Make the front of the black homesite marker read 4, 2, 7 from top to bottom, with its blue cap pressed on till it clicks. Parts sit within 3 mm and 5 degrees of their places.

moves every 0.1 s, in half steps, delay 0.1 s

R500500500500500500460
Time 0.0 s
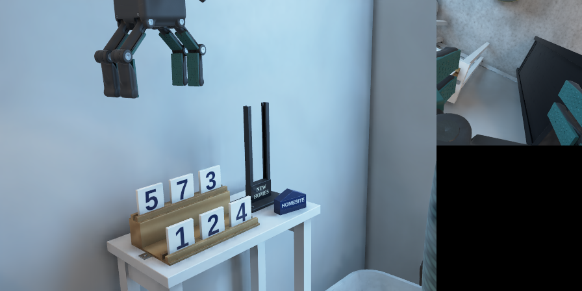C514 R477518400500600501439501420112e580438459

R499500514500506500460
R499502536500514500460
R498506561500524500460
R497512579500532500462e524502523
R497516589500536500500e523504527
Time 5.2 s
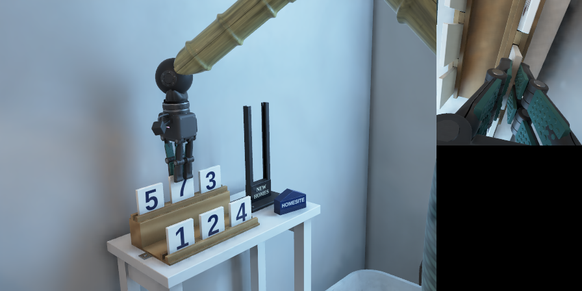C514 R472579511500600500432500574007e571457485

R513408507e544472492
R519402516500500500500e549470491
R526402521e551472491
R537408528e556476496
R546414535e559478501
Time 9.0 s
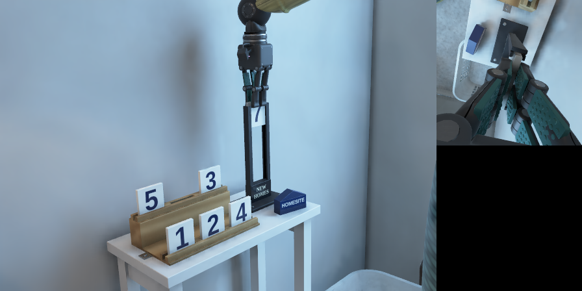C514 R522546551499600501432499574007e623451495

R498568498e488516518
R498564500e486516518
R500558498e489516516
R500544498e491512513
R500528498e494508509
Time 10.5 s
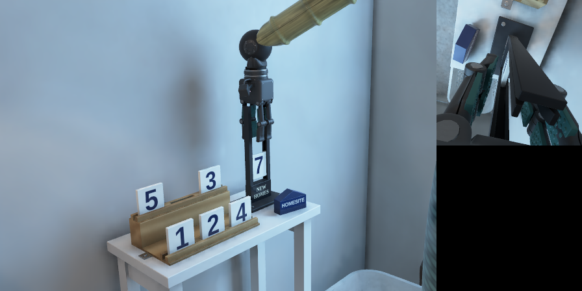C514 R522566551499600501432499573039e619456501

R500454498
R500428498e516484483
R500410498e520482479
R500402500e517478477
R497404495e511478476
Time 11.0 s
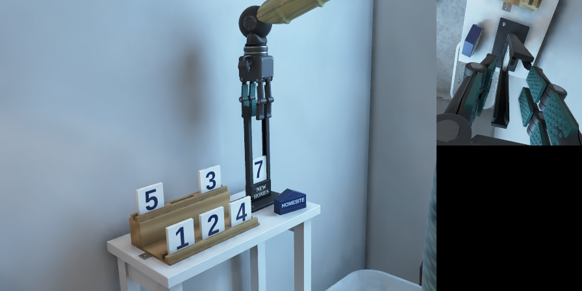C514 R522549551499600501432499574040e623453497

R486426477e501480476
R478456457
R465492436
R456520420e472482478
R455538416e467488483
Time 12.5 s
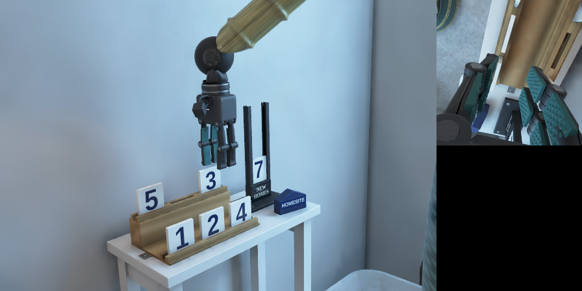C514 R495571500500600501432500573040e594445481

R474586454e433522497
R484578468e445524502
R493568484e456524506
R499554496e468522508
R500542500e476518510
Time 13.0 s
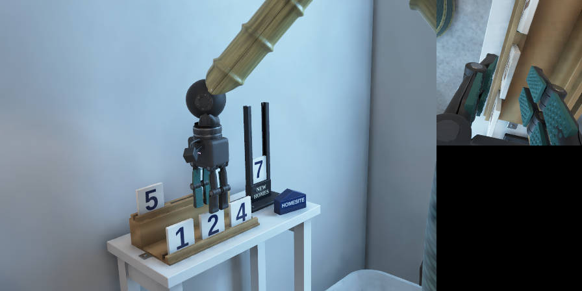C514 R490593491500600500432500573040e577450480

R500522500e487510506
Re496504501
R500500500
hold
R500500500
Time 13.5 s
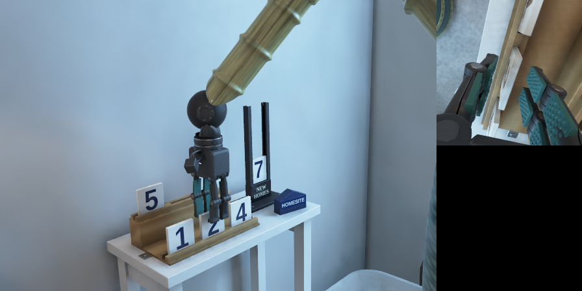C514 R490597491499600500432500573040e574453481

hold
R500498500500500500461
hold
hold
hold
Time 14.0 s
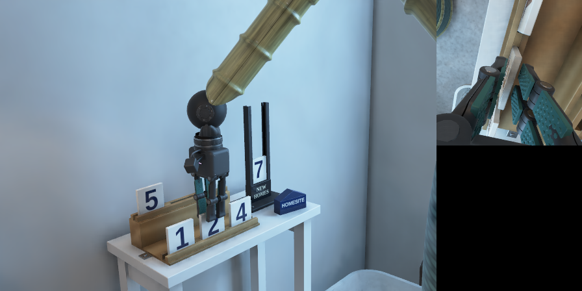C514 R490597491499600500432500573008e574453481

hold
hold
R500488498
R500466498
R500442500e532480492
R502426500e542476492
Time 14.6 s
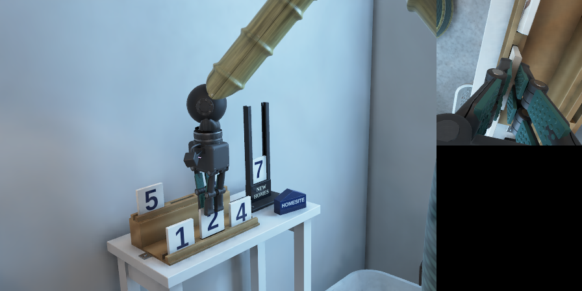C514 R490592491499600500432499573007e576451480

R504414509e550474493
R510404520e558474495
R517402530e564476498
R523404539e565482502
R525410550e562486504
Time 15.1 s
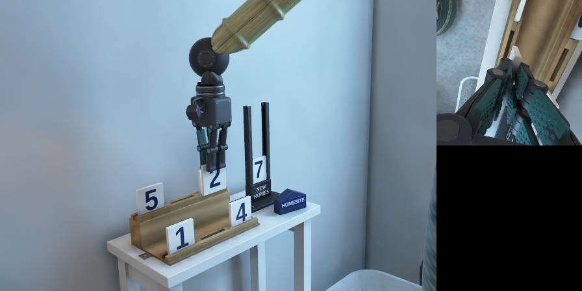C514 R493567496499600500432499573007e591444479

R530414557e560492507
R531416561e555494509
R535420564500500498500e551496508
R536424566e549500509
R537430570e545502511
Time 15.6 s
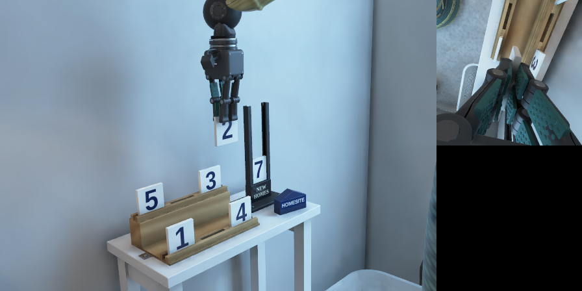C514 R502543513499600500432500574007e608441481

R539432575e540504512
R539436575e536506515
R542442579e531510516
R543448584e529512518
R543460582e524514521
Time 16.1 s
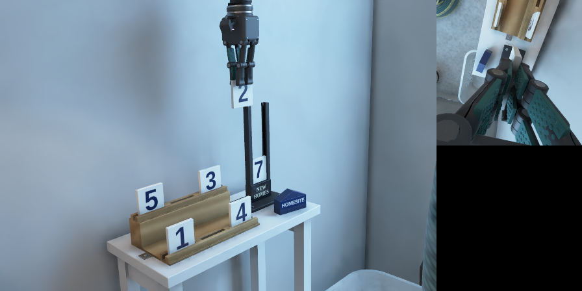C514 R512527531499600500432500574007e620443485

R542476579e520516524
R534500566e512518523
R519524540e505514517
R507528516e500508510
R502512502
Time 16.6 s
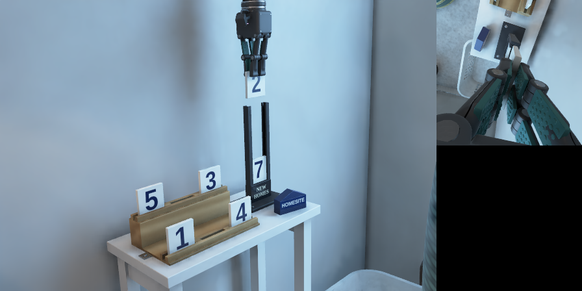C514 R521524551500600500432500574007e625448491

R500500498
hold
hold
R500508500
R500516498
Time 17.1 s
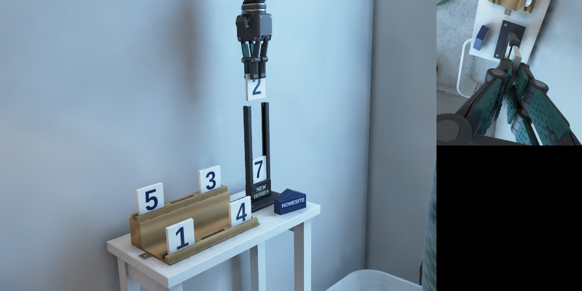C514 R522525551500600500432500574007e625448492

R498520498
R498522500
R500524500
R500530498e500508510
R500546498e497512516
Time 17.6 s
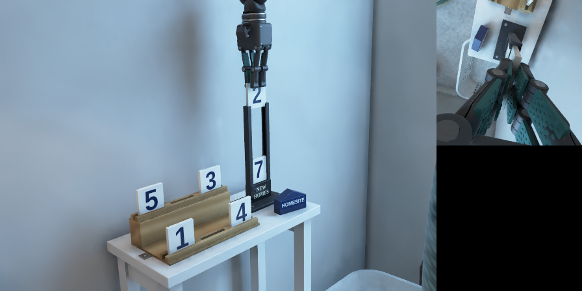C514 R522532551500600500432500574007e625449493

R498560500e495514517
R498566500e492516519
R500568498e491516517
R500570498e488516518
R500570498e488516518
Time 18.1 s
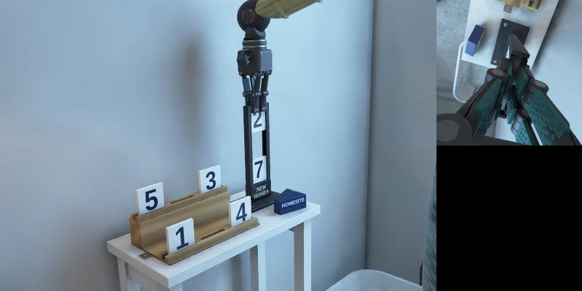C514 R522549551500600500432500574007e623453497

R500564498500500500500e488516518
R500558498e487516516
R500542498e489512512
R500528498e494508509
R500512498
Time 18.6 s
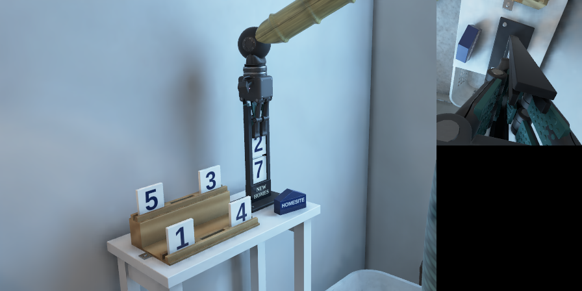C514 R522565551500600500432500574007e620457501

hold
hold
R500502498500500500532
hold
hold
R498498500
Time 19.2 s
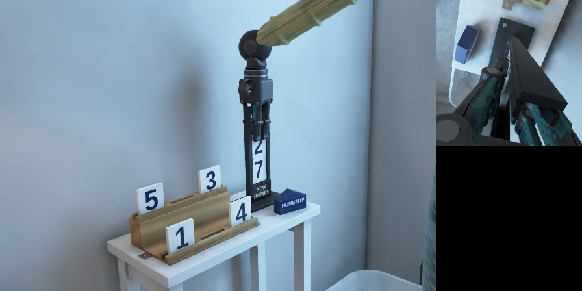C514 R522566551500600500432500574026e620457502

hold
hold
R500486500
R500466500
R500440498e513486484
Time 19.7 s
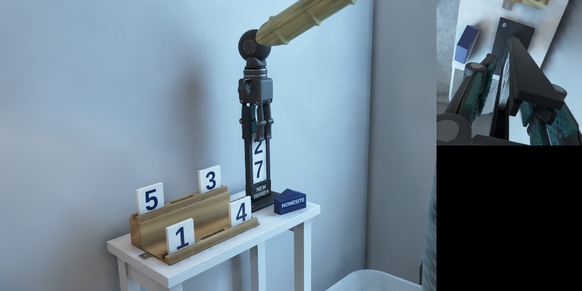C514 R522565551500600500432500574040e620457502

R500414498e518482479
R498400498e517478475
R499396496e513476474
R495408485e507476473
R488432465e499476471
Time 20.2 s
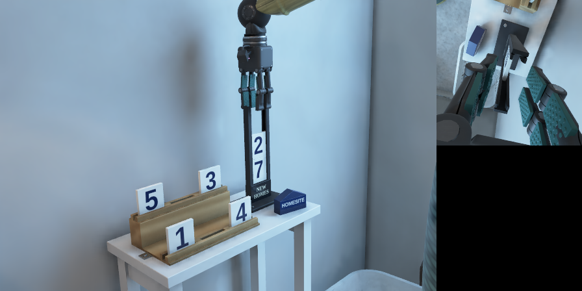C514 R522542551500600500432500574040e624451496

R480468443e495478473
R472506423e489480473
R470536415e482482476
R471554417e477488483
R474568424e472492488
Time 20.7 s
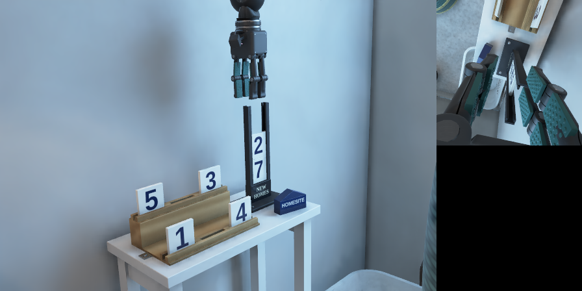C514 R517535536500600500432500574040e622445488

R477578430e469496494
R480584437e464502499
R480588443e459506502
R483592452e454510505
R486596459e449514509
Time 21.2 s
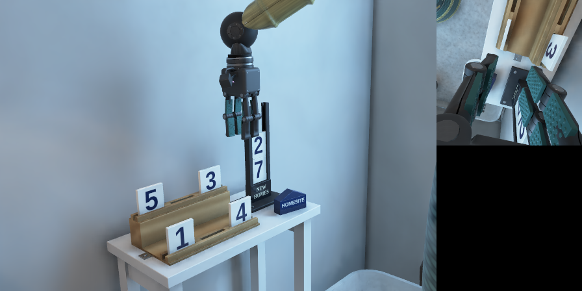C514 R510559515500600500432500574040e612444486

R490600466e447518512
R493602474e444522516
R495594485e448526518
R497582493e456526518
R501566496e463522513
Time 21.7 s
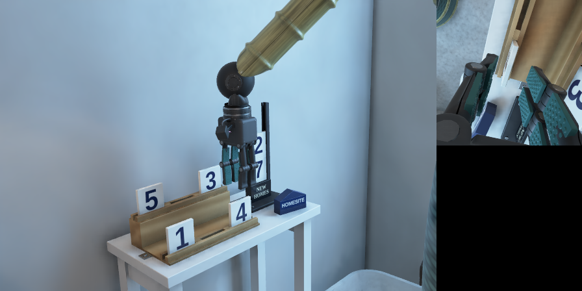C514 R507586507500600500432500574040e596450489

R500550498e471518511
R500532500e482512509
R500514500e493506503
Re498502500
hold
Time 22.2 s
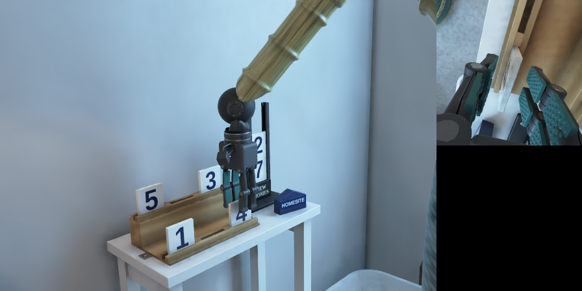C514 R507598507500600500432500574040e589454492

hold
R500500500500500500461
hold
hold
hold
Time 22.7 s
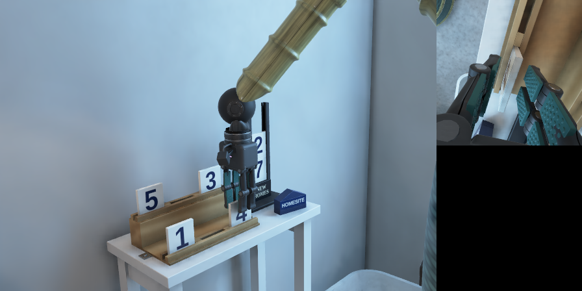C514 R507598507500600500432500574033e590454491

hold
hold
R500488500
R500466498e520488494
R500444498e532480490
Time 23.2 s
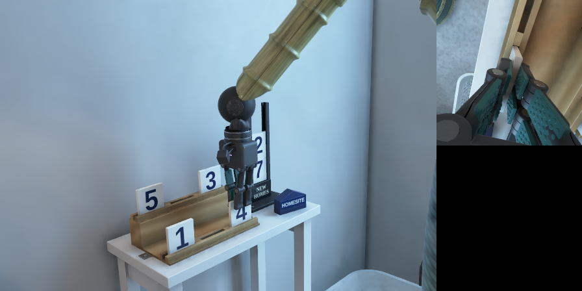C514 R507596507500600500432500574007e590453491

R500428500e540476485
R501416504e548476485
R504404513e554476484
R508398524e558478487
R510398532e557482491
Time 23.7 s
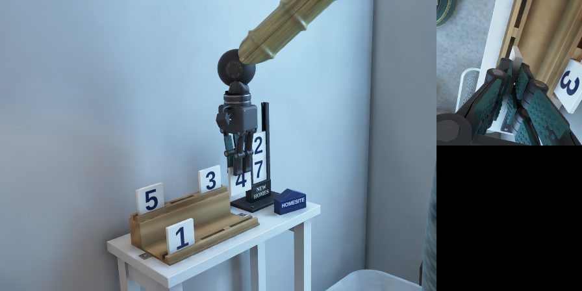C514 R508574509499600500432500574007e602447487

R513402539e553488492
R516406544e546492495
R517408550e541494498
R518412556e537496499
R521416561e532500502
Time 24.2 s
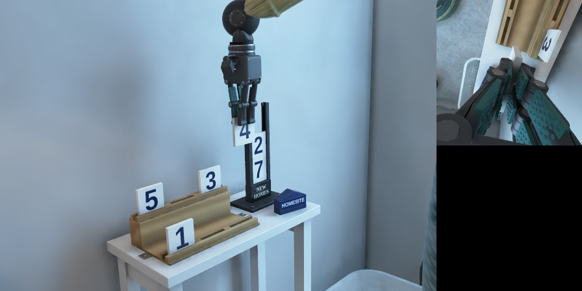C514 R512547521499600500432500574007e617444486

R522418563e526502503
R522422567e521504506
R524428574e516508511
R524444576e510510514
R523466572e505514517
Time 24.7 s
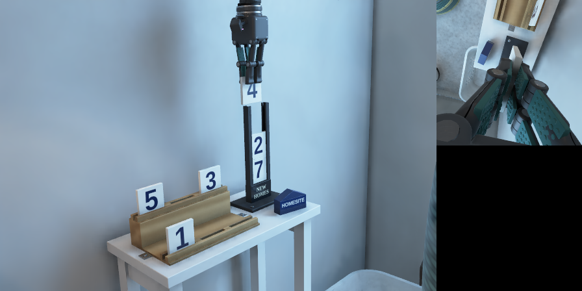C514 R518525540500600499432500574007e625445488

R518494556e502514519
R510520534e499512516
R503526515e498508510
R502514502
hold
